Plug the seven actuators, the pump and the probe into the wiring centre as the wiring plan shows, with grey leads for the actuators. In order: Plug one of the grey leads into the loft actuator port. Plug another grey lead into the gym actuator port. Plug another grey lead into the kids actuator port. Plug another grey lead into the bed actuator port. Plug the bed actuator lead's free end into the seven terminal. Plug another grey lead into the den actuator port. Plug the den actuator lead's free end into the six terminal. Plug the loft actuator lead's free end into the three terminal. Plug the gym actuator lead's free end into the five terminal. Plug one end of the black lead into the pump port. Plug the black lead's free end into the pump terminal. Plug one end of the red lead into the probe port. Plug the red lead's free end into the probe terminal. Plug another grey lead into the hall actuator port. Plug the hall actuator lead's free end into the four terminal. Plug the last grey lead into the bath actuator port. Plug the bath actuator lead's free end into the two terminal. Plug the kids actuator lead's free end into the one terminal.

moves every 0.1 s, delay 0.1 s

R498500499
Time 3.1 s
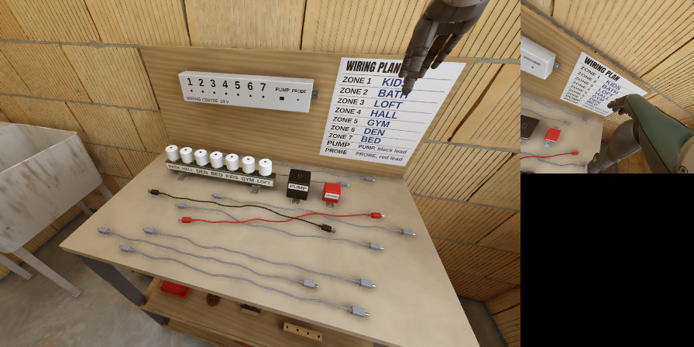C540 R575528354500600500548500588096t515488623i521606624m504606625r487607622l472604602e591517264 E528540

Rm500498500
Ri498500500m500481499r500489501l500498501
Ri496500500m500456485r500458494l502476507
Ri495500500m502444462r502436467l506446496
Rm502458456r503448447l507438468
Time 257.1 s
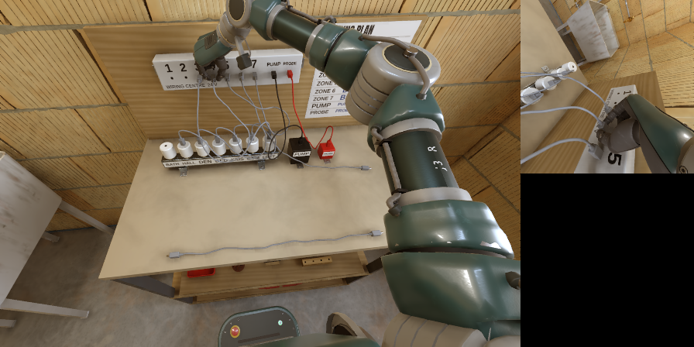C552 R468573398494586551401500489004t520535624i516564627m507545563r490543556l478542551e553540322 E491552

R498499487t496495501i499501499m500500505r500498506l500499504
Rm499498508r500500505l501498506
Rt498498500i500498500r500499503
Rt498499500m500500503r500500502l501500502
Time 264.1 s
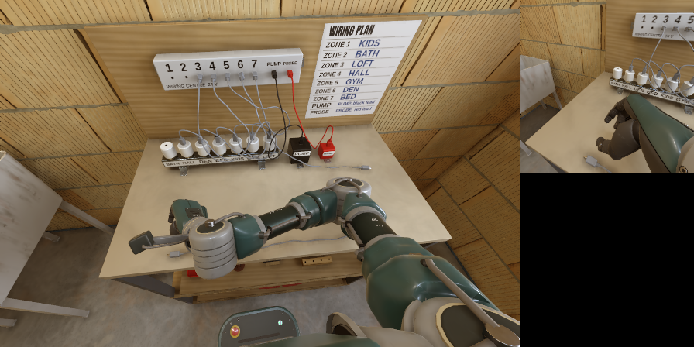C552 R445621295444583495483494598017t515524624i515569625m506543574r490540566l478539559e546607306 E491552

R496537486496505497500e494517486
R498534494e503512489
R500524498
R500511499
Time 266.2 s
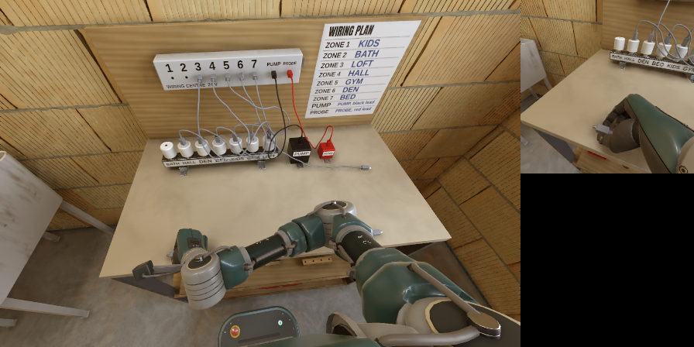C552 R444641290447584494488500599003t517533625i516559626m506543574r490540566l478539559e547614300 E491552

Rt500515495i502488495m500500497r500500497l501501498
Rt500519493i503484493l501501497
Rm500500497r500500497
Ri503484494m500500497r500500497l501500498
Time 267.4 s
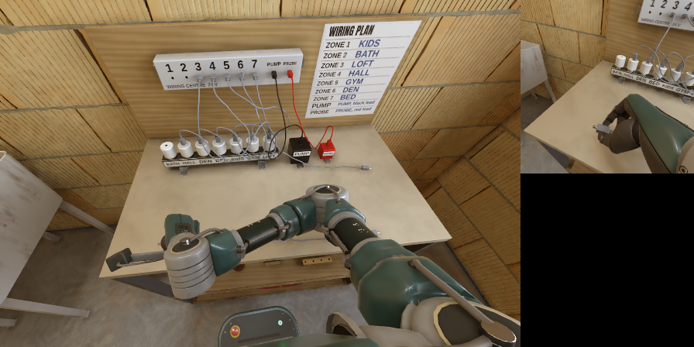C552 R441626297457591499479492597002t516534624i516559625m507544565r490541558l478541552e539604309 E491552

R484493521512490488500
R484491521512490489500e483472515
R484490521512490489500
R484488521512490488500
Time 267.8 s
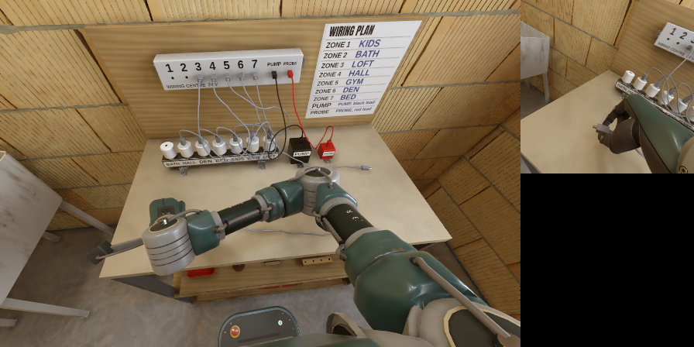C552 R436624306471595508465482592002t516534624i516559625m507545565r490542557l478541552e532593315 E491552

R483487521511490488500
R483487521511490488500
R484487521512490489500
R485487520512490489500e487472507
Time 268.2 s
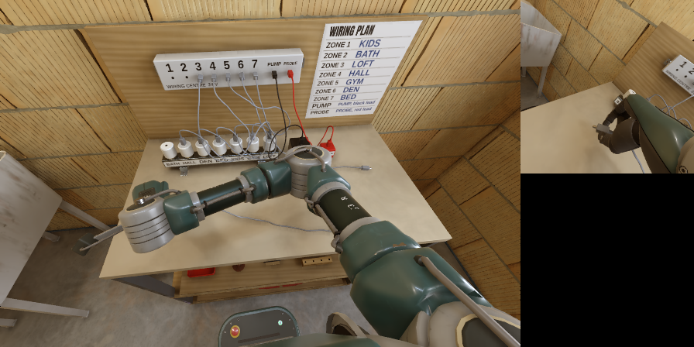C552 R429618317487597523446474580002t516534624i516559625m507545565r490542557l478541552e525582318 E491552

R486487520511490489500e488474505
R487487521511490488500e489483502
R489487522512490488500t501507498m500500501r500500501l500500501e491490500
R490487522512490489500t501508498
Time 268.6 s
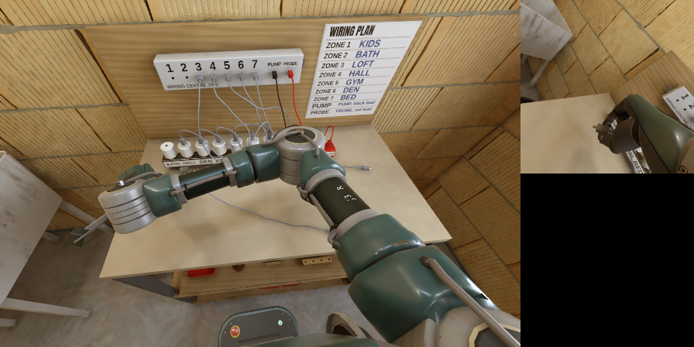C552 R424613325498594535433473569002t516534624i516559625m507545565r490542557l478541552e520574319 E491552

R491487522512490489500t502509497i502491497m500500499r499500500l500501500
R493488522511490489500t501507498i501494498r499500499e495489501
R494488522511490488500e499494501
R496488523512490488500t500508498i501493498l501500500
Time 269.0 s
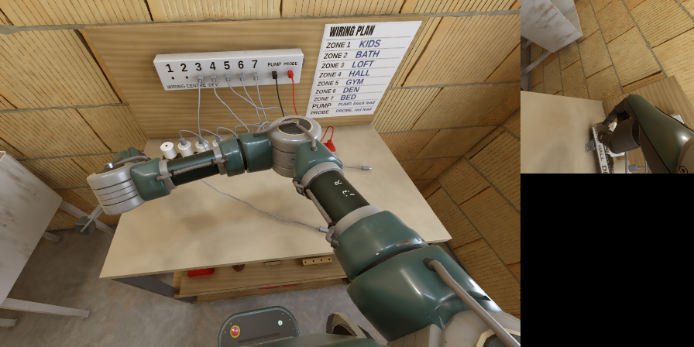C552 R421608336507586551419475554002t517535624i516559625m507545564r490542557l478542552e518569320 E491552

R498487523512490489500t500509498i501491497l501500499
R501488524511490489500m500500499r500501499e504495502
R503489524511490489500t500507498i501492497l500500499e506498502
R504490525512490488500e508492503
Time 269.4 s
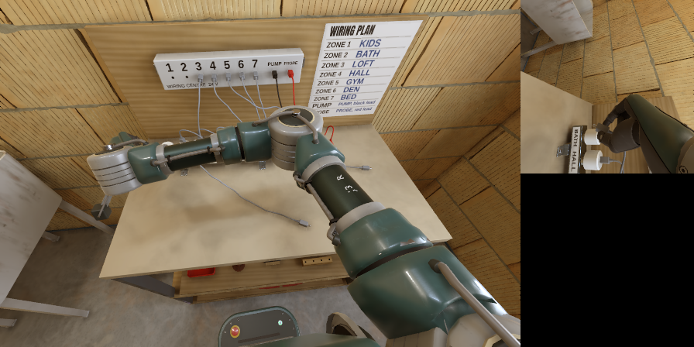C552 R421602347513575565409482538002t517535625i516559625m507545564r490543557l478542551e519565321 E491552

R504488525512490489500e508493503
R504490525511490489500i501494498m500500501l501500501e507500502
R504495525510491490500t499507498r500499501
R503506525509493492500l501499501
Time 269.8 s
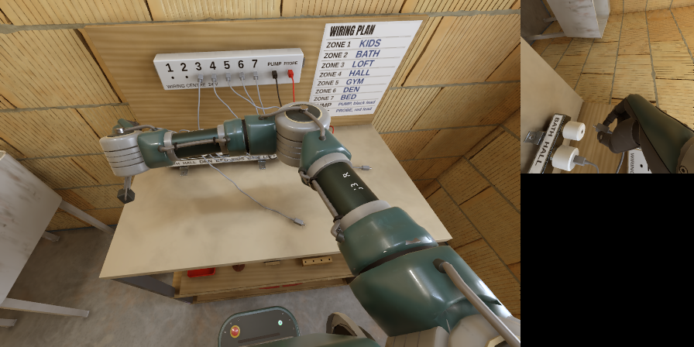C552 R422598358514561578403493522002t517534625i516559625m507545564r490543557l478542552e522563322 E491552

R501516524506495494500m500500501
R499523519503497497500
R499521512e499515498
R499512504e499513498
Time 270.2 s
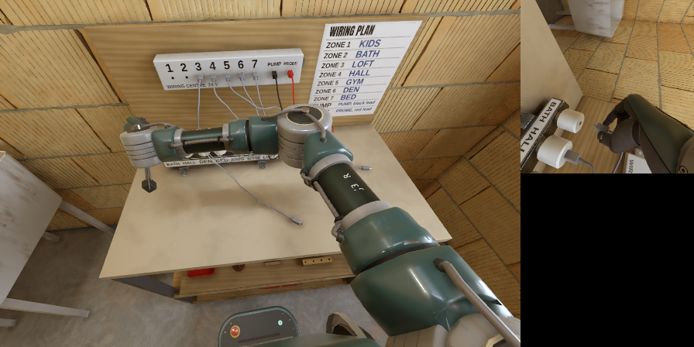C552 R423605368513554583401499516002t517535625i516559625m507545565r490542558l479541552e522566321 E491552

R500503500
hold
hold
hold
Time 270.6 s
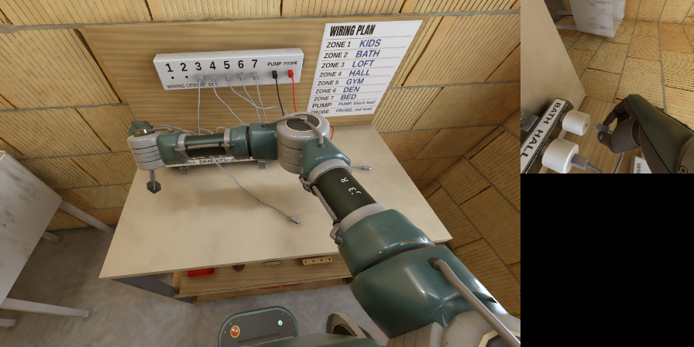C552 R423606369512554583401499515002t517535625i516559625m507545565r490542558l479541552e522568321 E491552

hold
R500499500
hold
R500499500
R500500499
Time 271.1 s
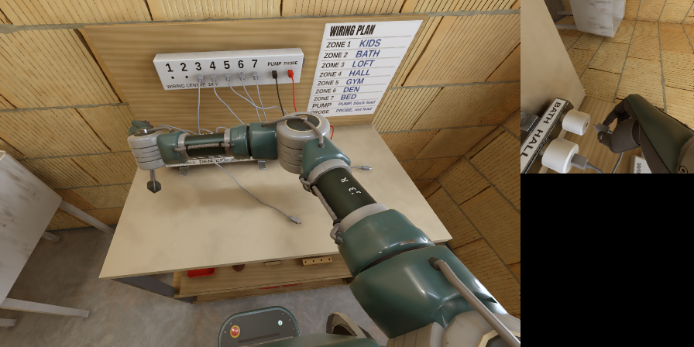C552 R423606369512554583401499516002t517535625i516559625m507545565r490542558l479541552e522568321 E491552

hold
hold
R500501499501500498500
R500503499502500495500e495504498
R500506499503500494500
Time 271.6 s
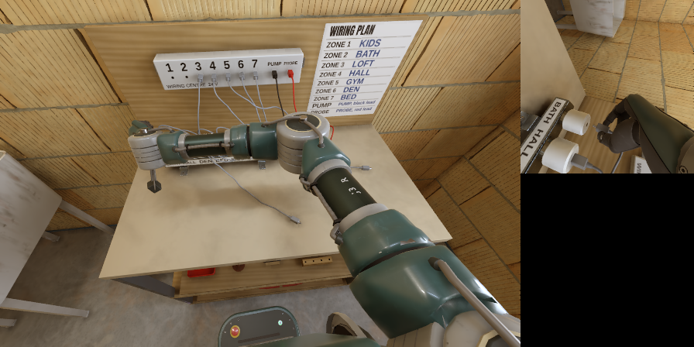C552 R423607369514552584401502515002t517535625i516559625m507545565r490542558l479541552e521568321 E491552

R500509498502500496500e496511497
R501509499501500498500e499513497
R502509499
R503507500
